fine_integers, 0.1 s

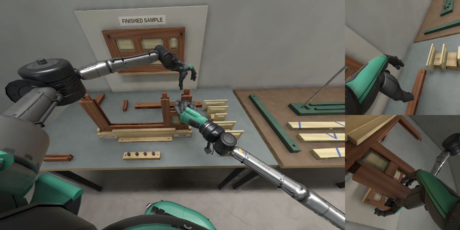R 503 91 991, 96 28 2, -28 95 10, 35, tips 14 26 126, 24 75 125, 4 77 125, -10 40 66, -22 39 60. L 671 129 995, 16 -9 -98, -86 48 -18, 79, tips 15 0 125, 24 -93 125, 6 -93 125, -10 -40 66, -21 -39 60. Base. Head 18 41. Camera 122 26 1325, 65 23 -72, 31 -95 -3
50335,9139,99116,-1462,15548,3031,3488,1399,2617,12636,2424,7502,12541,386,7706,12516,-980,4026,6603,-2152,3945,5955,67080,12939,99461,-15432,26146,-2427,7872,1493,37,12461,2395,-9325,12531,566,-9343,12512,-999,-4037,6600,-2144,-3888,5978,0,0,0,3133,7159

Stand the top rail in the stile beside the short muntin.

50265,9111,98479,-1460,15544,3030,2011,1465,5040,11991,2299,6488,12356,404,6641,12241,-982,4026,6611,-2136,3946,5961,67070,12932,99468,-15432,26145,-2426,7856,1493,-50,12407,2391,-9330,12528,570,-9360,12513,-1002,-4042,6600,-2140,-3893,5969,-4,-3,-4,3115,7159
